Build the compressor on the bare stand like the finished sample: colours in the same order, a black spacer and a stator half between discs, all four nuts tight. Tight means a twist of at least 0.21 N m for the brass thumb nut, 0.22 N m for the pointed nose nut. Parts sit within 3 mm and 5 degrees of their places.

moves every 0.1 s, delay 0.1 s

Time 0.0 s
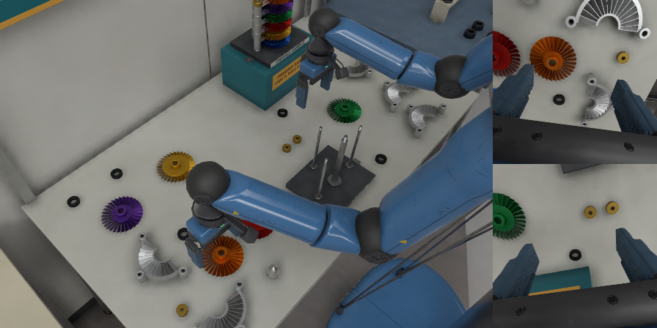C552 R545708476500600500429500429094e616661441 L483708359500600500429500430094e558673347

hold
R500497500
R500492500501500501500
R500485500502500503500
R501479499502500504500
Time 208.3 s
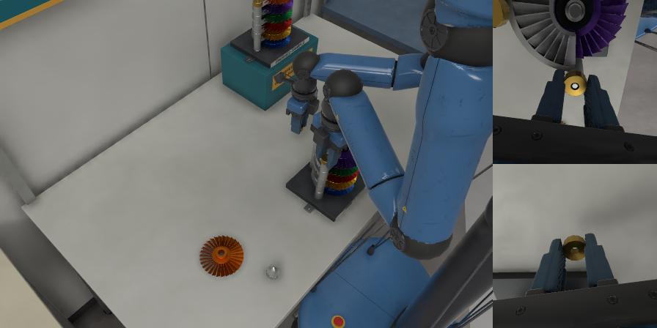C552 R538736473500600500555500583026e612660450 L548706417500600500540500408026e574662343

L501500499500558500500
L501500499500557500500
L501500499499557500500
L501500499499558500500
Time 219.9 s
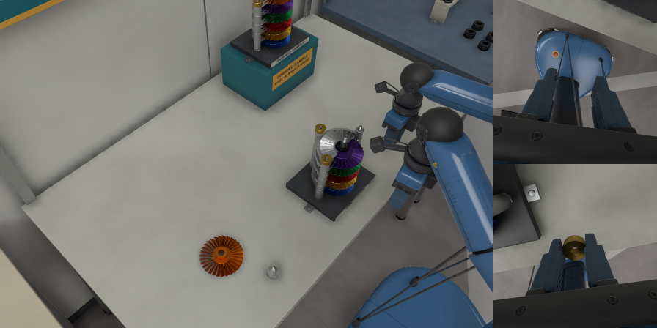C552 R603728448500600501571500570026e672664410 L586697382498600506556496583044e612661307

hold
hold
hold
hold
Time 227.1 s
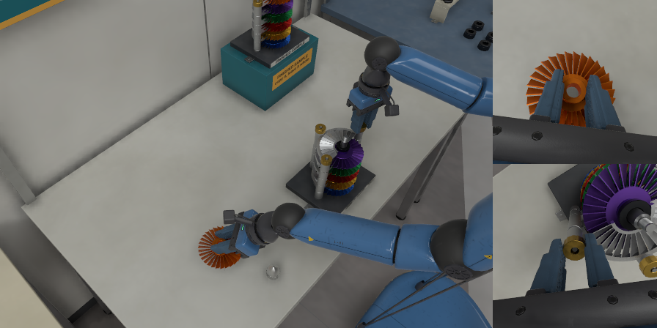C552 R573705444500600500404500471026e647658417 L481733375431571516522499597029e589663335

R499501500500558500500
R499501501500558500500
R499501501500558500500
R499501501500557500500
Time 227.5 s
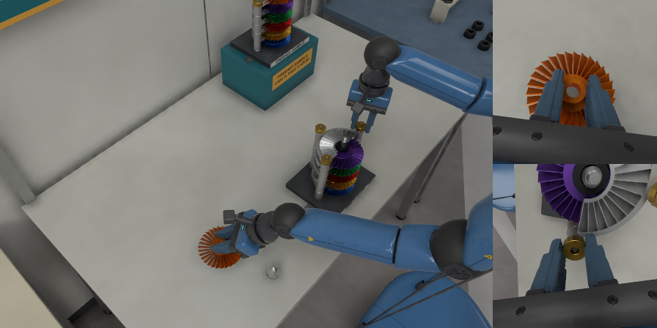C552 R573705444500600500417500556026e647658418 L481733375431571516522499597029e589663335

R499501501500557500500
R499501501500558500500
R500502501500554500514
R500502501500535500511
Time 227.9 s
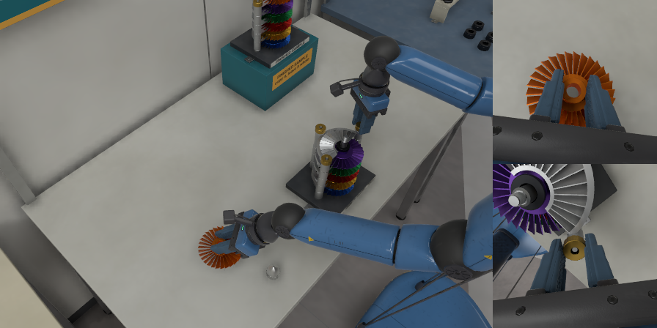C552 R573705444500600500490501599026e647658418 L481733375431571516522499597029e589663335

R500502501500510500500
R500501501500479500500
R499501501500454500500
R499500500500444500500
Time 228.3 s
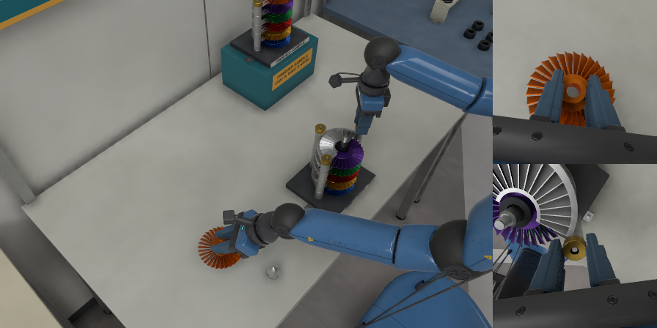C552 R573706444500600500486500599037e647658418 L481733375431571516522499597029e589663335

R500499499500442500500
R501498499500442500500
R501498499500443500500
R500499499500443500500
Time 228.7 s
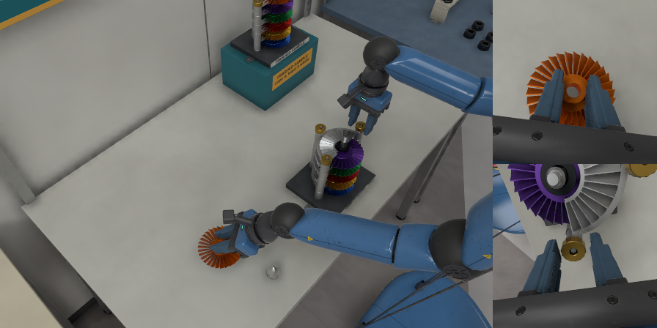C552 R573705444500600500414500551037e647658417 L480733375431571516522500597029e589663335

R500500500500442500500
R500500501500442500500
R500500501500443500500
R501499500500443500500
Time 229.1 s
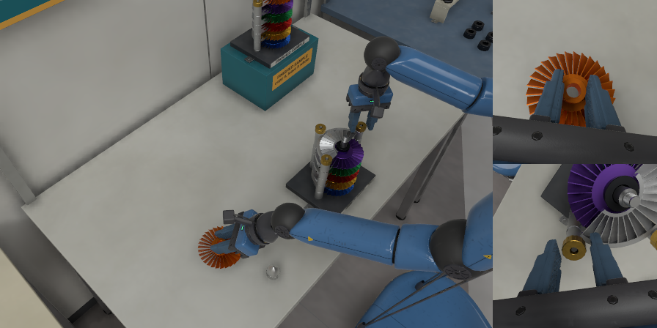C552 R573705444500600500406500465037e647658417 L481733375431571516522500597029e589663335

R501499499500442500500
R500500499500442500500
R500500500500442500500
R500500500500443500500
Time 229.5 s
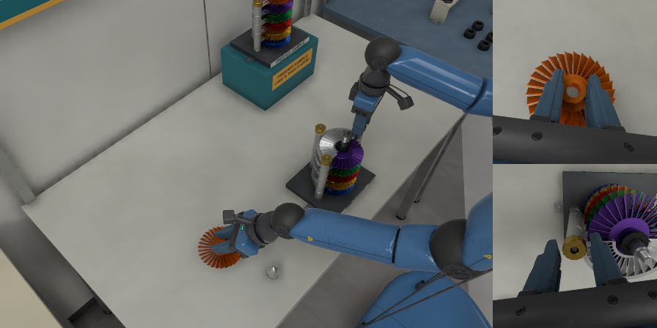C552 R573705444500600500469500405037e648658417 L481733375431571516522499597029e589663335

R500500500500443500500
R500499500500442500500
R500499500500442500500
R500500500501442500500
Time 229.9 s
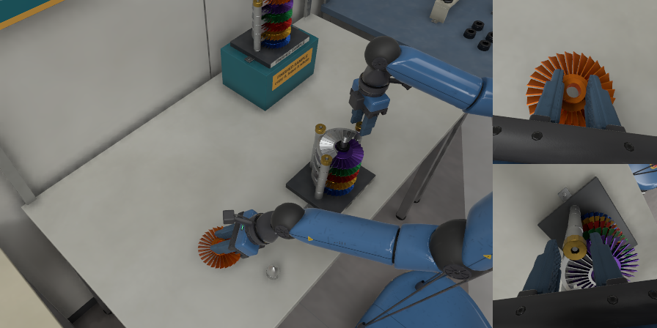C552 R573705444499600500554500416037e648658417 L481733375431571516522500597029e589663335

R500500500501443500500
R501500500500443500500
R501499500500442500500
R500500500500442500500
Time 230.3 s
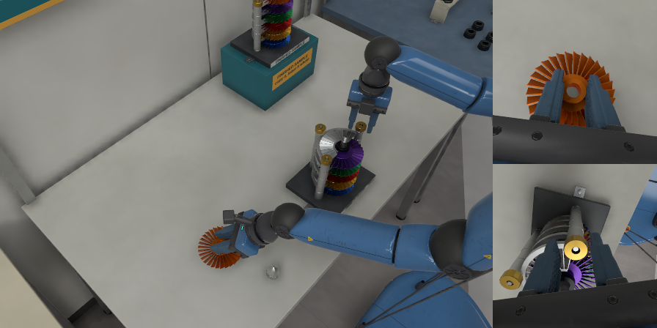C552 R573705444500600500599500489037e648658417 L481733375431571516522499597029e589663335

R500500499500446500463
R500499500500466500500
R500499500500490500500
R500500500500521500500
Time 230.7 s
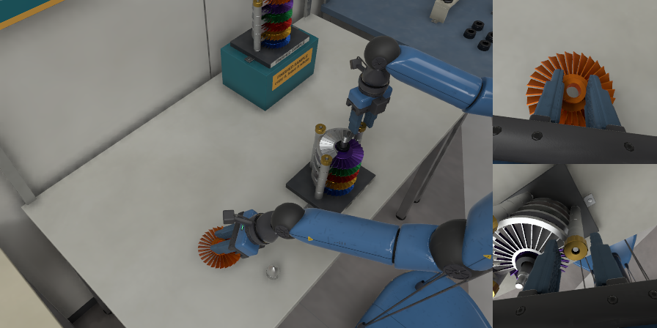C552 R573705444500600500586500551028e647658418 L481733375431571516522500597029e589663335

R500500499500546500500
R500500499500556500500
R500500499500558500500
R499500499500558500500
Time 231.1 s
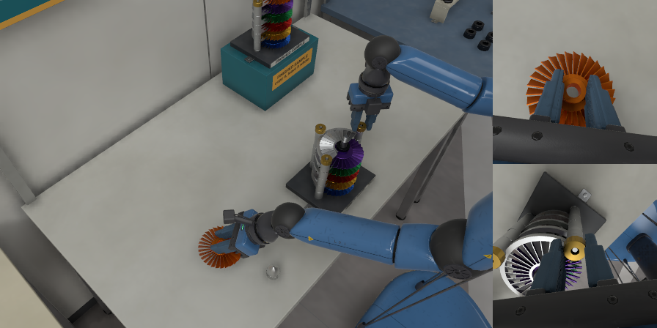C552 R573705444500600500599500485026e648658417 L481733375431571516522500597029e589663335

R499500499500558500500
R499500499500558500500
R499500499500558500500
R499500500500557500500
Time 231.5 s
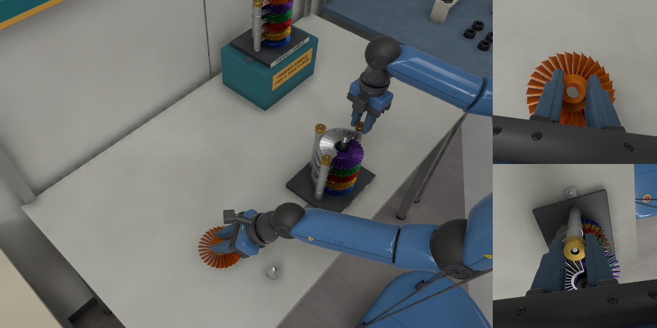C552 R573705444500600500549500413026e648658417 L481733375431571516522500597029e589663335

R499500500500557500500
R499500500500558501500
R498500500500558501500
R499500500500558500500
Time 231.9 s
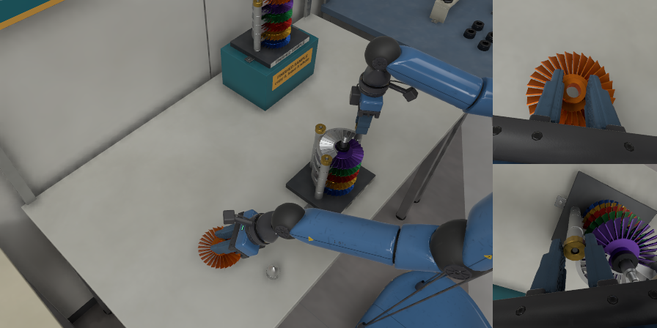C552 R573705444500600500464500407026e648658417 L481733375431571516522499597029e589663335

R499500500500558500500
R499500501500557500500
R499500501500558500500
R499500501501558500500
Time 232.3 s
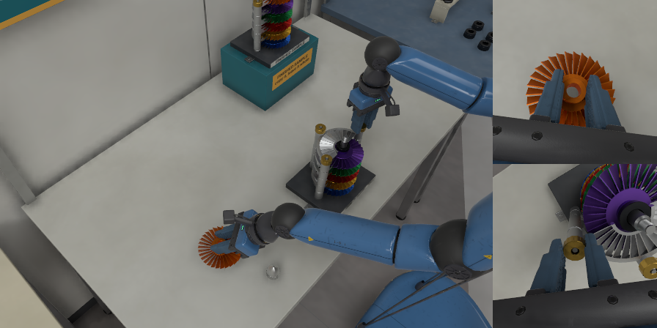C552 R573705444500600500405500470026e647658417 L481733375431571516522499597029e589663335

R499500501501558500500
R499500501500558500500
R500500501500558500500
R500500501500557500500
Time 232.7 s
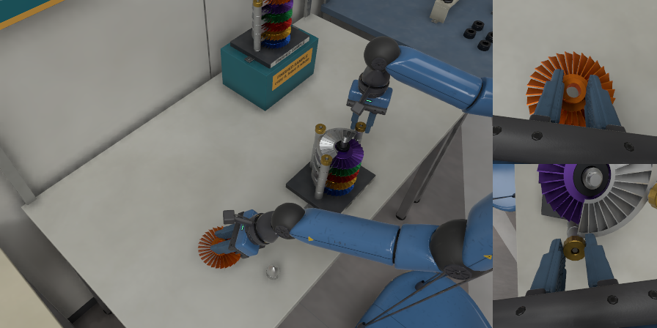C552 R573705444500600500417500556026e647658417 L481733375431571516522499597029e589663335

R500500501500557500500
R500500500501558500500
R500500500500554500515
R500500500500535500511
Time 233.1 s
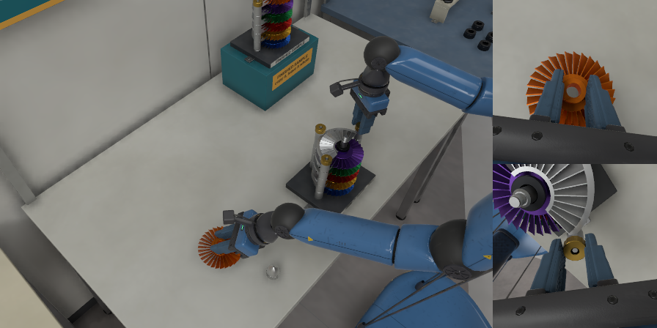C552 R573705444500600500490500599026e647658418 L481733375431571516522499597029e589663335

R500500500500514500500
R500500500500504500500
hold
hold
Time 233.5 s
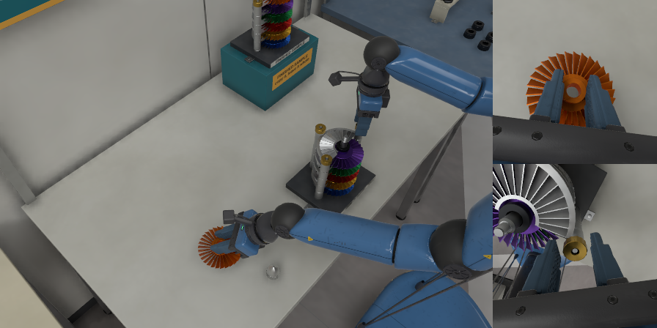C552 R573706444500600500513500599037e647658418 L481733375431571516522499597029e589663335

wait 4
R501500499
hold
hold
R501499500
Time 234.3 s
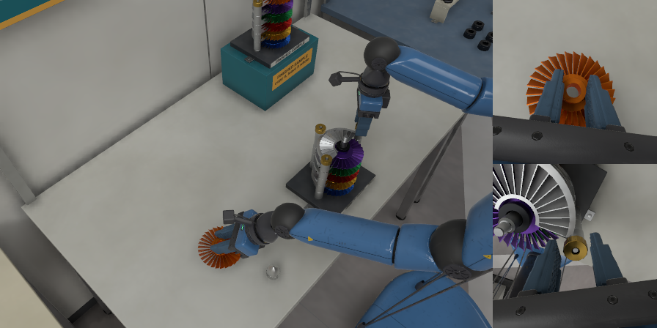C552 R573705444500600500513500599037e647658417 L481733375431571516522500597029e589663335

hold
R500500500500496500500
R500500500500475500500
R500499500500453500500
R500499500500444500500
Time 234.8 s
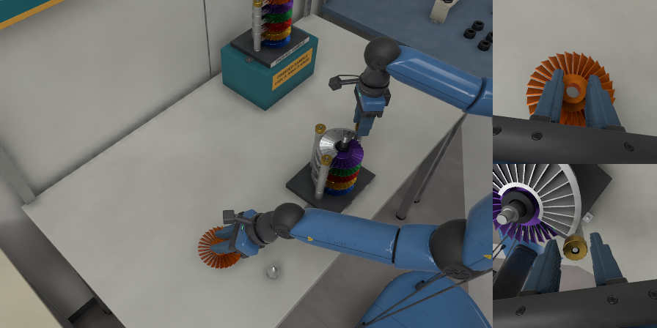C552 R573705444500600500475500597037e647658417 L481733375431571516522500597029e589663335

R500500500500443500500
R501500500500442500500
R501500500500442500500
R500500500500442500500
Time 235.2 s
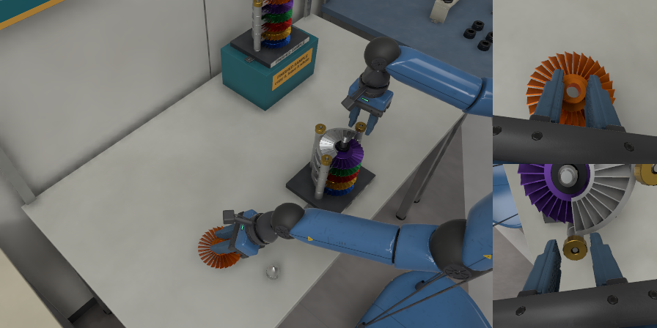C552 R573706444500600500409500541037e648658417 L481733375431571516522500597029e589663335

R500500500500443500500
R500499500500443500500
R500499500500442500500
R500500500500442500500
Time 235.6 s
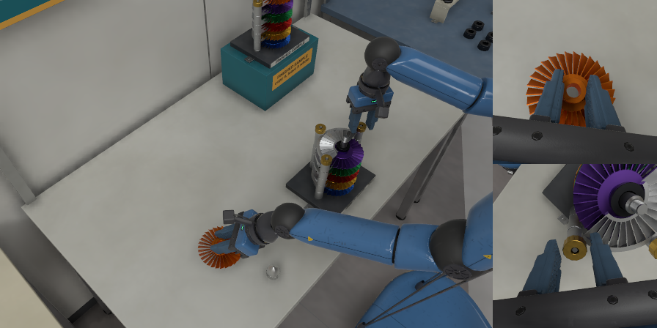C552 R573705444500600500411500455037e648658417 L481733375431571516522500597029e589663335

R500500500500443500500
R501500500500443500500
R501499500500442500500
R500499499500442500500
